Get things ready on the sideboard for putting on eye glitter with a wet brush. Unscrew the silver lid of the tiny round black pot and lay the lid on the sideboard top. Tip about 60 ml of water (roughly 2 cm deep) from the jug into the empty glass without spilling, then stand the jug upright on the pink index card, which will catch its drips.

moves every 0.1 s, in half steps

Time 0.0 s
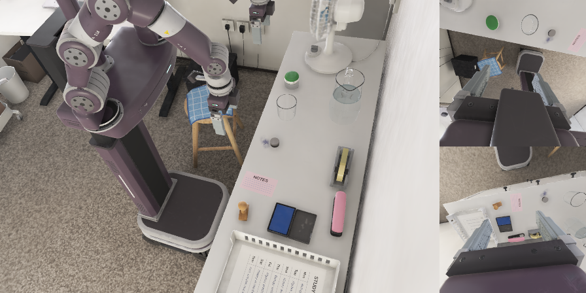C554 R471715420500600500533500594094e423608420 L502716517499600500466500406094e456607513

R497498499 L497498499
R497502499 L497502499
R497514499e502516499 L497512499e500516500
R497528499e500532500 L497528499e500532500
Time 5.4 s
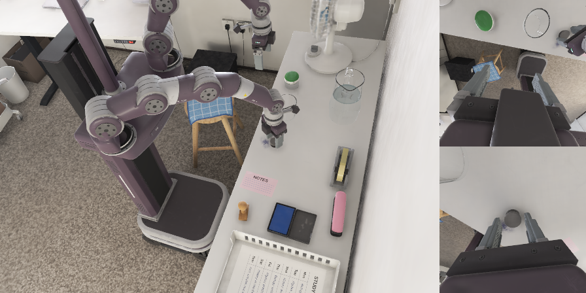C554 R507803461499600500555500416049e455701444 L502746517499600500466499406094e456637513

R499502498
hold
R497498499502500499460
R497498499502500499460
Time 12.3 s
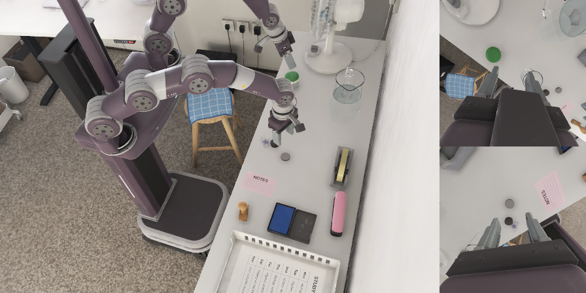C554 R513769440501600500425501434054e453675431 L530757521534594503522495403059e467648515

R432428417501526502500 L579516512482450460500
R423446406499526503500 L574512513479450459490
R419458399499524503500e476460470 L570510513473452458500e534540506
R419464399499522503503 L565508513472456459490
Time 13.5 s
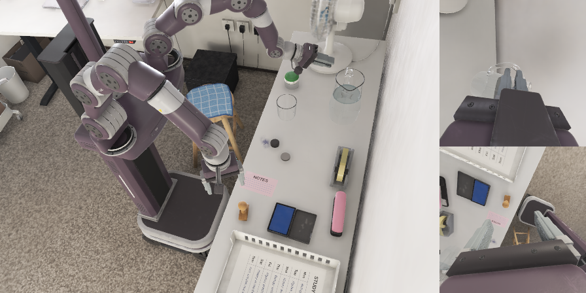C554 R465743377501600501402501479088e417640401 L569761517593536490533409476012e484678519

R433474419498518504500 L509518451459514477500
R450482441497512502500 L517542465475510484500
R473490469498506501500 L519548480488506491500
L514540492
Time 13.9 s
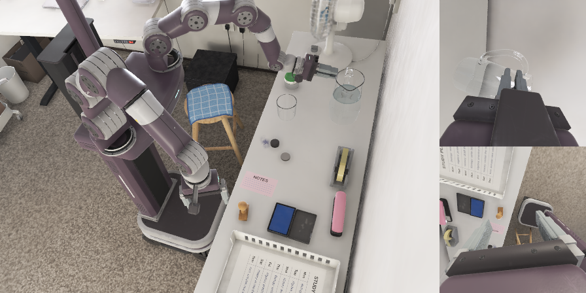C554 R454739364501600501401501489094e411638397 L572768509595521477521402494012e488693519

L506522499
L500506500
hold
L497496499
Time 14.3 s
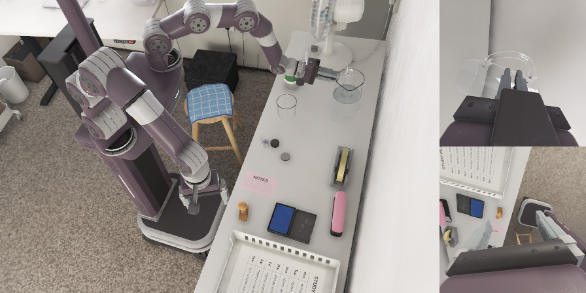C554 R454739364500600500401500489094e411638397 L573771509595521477520402495012e488697519

hold
hold
hold
R498500501 L497496499
hold
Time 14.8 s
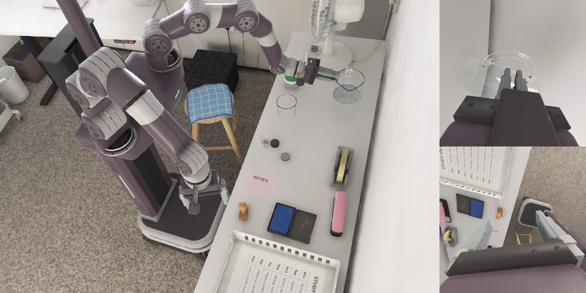C554 R454739364500600500401500489094e411638397 L573771509595521477520402495012e488697519

hold
L498496501
hold
L504498500
L517502497500498500500
L533506493
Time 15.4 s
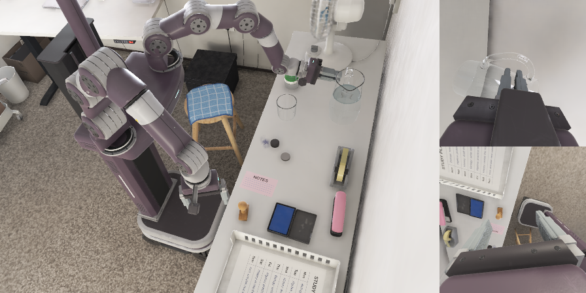C554 R454739364500600500401500489094e411638397 L576771509595521478520402495012e489698518

L544510488498498501500
L550510487
L550510487
L544508488
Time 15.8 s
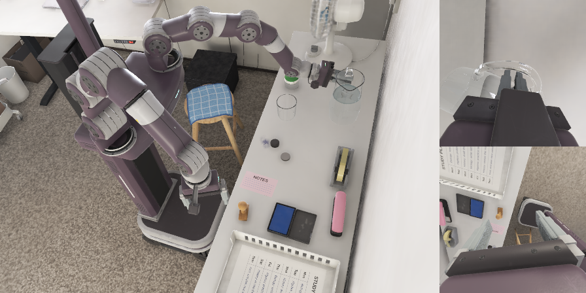C554 R455739364500600500401500489094e411638397 L588774506595521478520402496012e490706516

L533506490
L519502494502500499528
hold
hold
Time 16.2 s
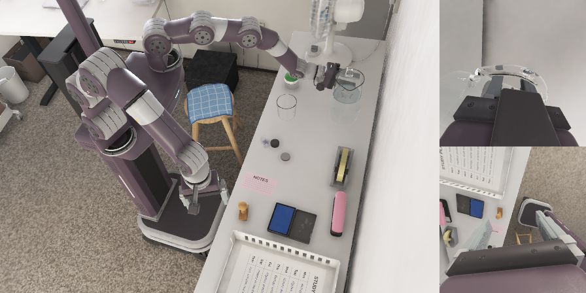C554 R454739364500600500401500489094e411638397 L592775504595521478520402495039e490711515

L499496503
L499494503500500500526
R498498501 L499492503
L499486503
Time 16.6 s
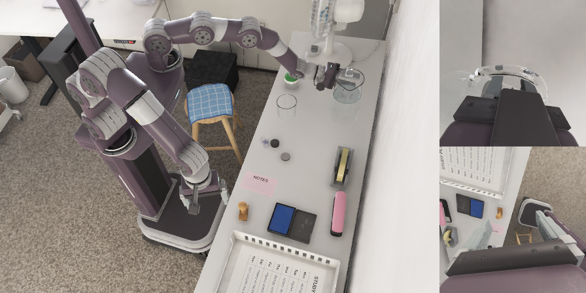C554 R455739364500600500401500489094e411638397 L592775505595521478520402495040e490711515

L499476503
L499466503
L498452501
L499450498
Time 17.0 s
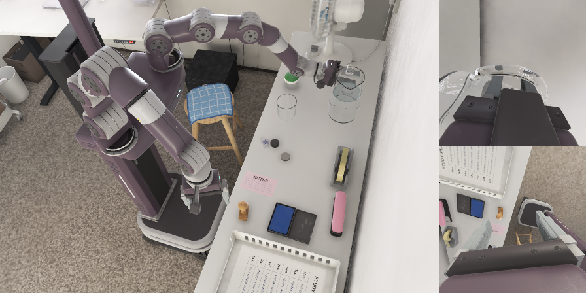C554 R455739365500600500401500489094e411638397 L591772505595522478521403492040e490707515

hold
L499476498493498500500
L499482498
hold
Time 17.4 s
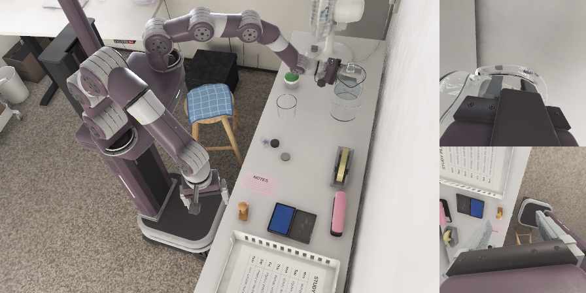C554 R455739365500600500401500489094e411637397 L592770505596521479520402492040e490705515

hold
L485482502496506498500
L475478505502510496500
L466476508509516492500
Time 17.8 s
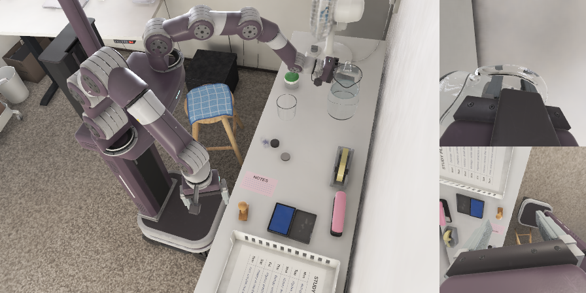C554 R455739365500600500401500489094e410637397 L589768506595520475517402486040e490703516

L461474509514520488500
L456476512515522487500
L455476510515522487500
L455474510515524487500
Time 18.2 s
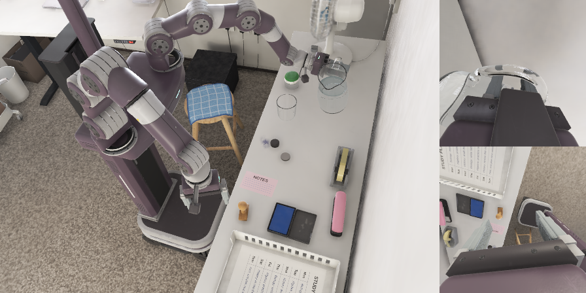C554 R455739365500600500401500489094e411637397 L580765509591515461502405468040e489699523

L455476510516522488500
L455474510518522487500
L454476508518522487500
L453476511517524486500
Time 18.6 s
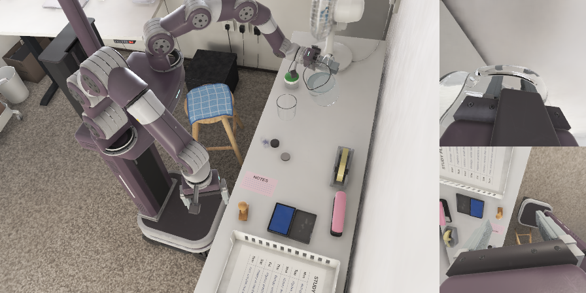C554 R455739365500600500401500489094e411638397 L571762511585514448486413453040e486695530

L453476511517524486500
L453478511518522487500
L453480511519522489500
L461480509515518489500
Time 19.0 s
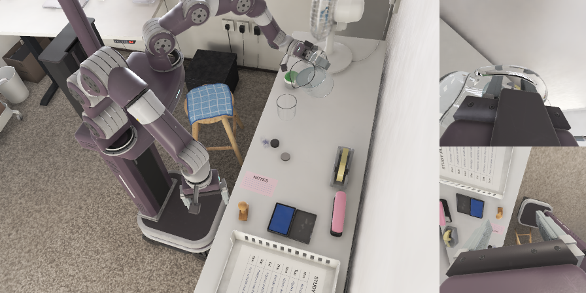C554 R455739365500600500401500489094e411638397 L562759514576515437469423444040e484692537

L471484505509514492500
L482488501
hold
hold
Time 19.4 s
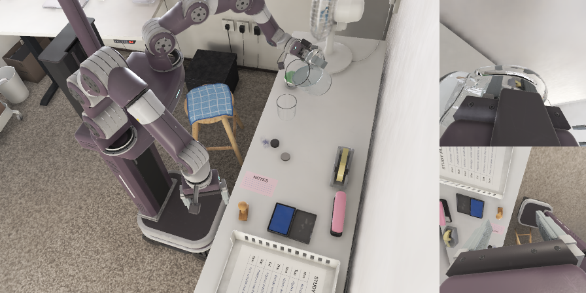C554 R455739365500600500401500489094e411638397 L560759514574515434464426443040e483691539

hold
hold
L495490499501500502500
hold
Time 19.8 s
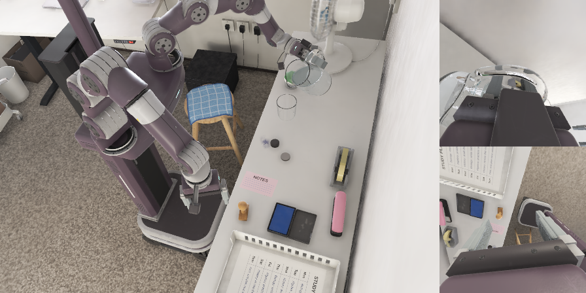C554 R455739365500600500401500489094e411638397 L560759514574515434464426443040e483691539

L495488499502500499500
L495490496506500494500
L493490492510500490500
L487492489514500485500
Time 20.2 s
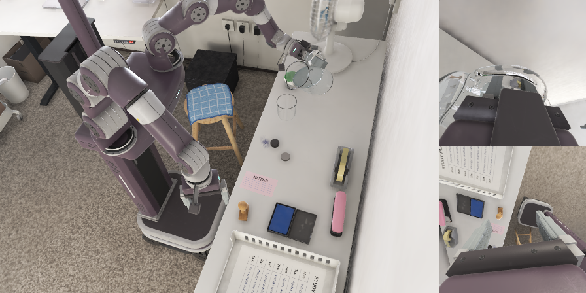C554 R455739365500600500401500489094e411638397 L560759514575514435459432439040e483691539

L484492488517500481500
L484494488517500481500
L486496492514500485500
L487494494510502490500
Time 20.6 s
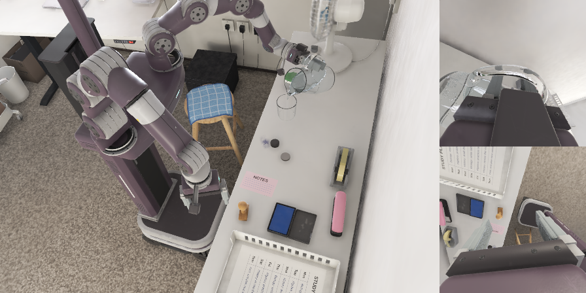C554 R455739365500600500401500489094e411638397 L558760512577511437451447431040e482692537

L491490496506502494500
hold
L495490499
hold
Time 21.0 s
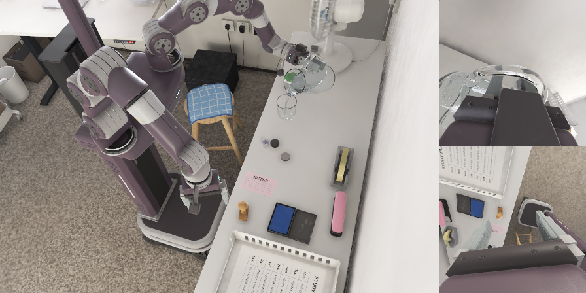C554 R455739365500600500401500489094e411638397 L557760511577510437450448431040e482692537

hold
hold
hold
hold
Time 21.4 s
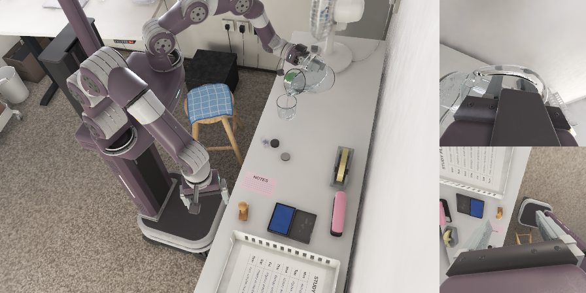C554 R455739365500600500401500489094e411638397 L557760511577511437450448431040e482692537

hold
hold
hold
hold
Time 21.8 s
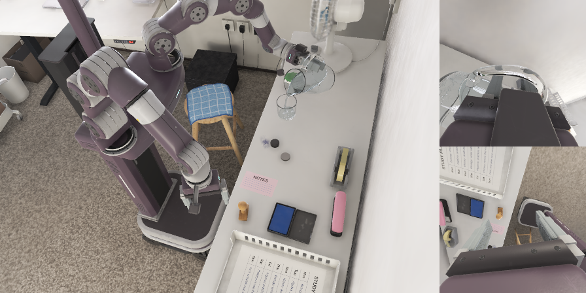C554 R455739365500600500401500489094e411638397 L557760511577511437450448431040e482692537

hold
hold
hold
hold
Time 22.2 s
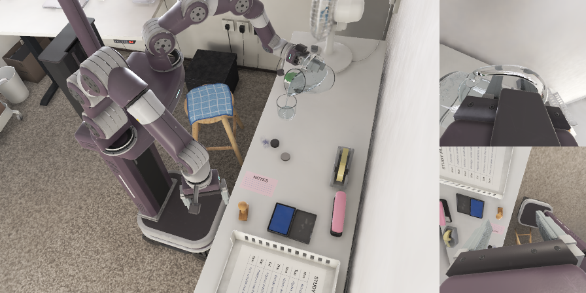C554 R455739365500600500401500489094e411638397 L557760511577511437450448431040e482692537

hold
hold
hold
hold
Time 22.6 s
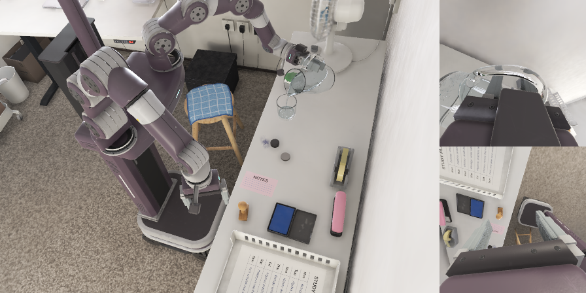C554 R455739365500600500401500489094e411638397 L557760511577511437450448431040e482692537

hold
hold
hold
hold
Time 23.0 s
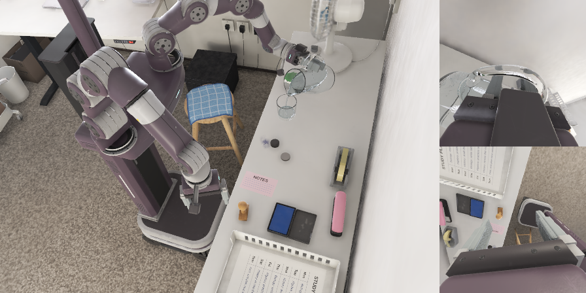C554 R455739365500600500401500489094e411638397 L557760511577511437450448431040e482692537

hold
hold
hold
hold
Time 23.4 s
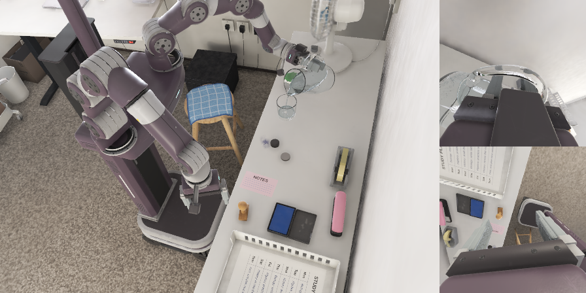C554 R455739365500600500401500489094e411638397 L557760511577511437450448431040e482692537

hold
hold
hold
hold
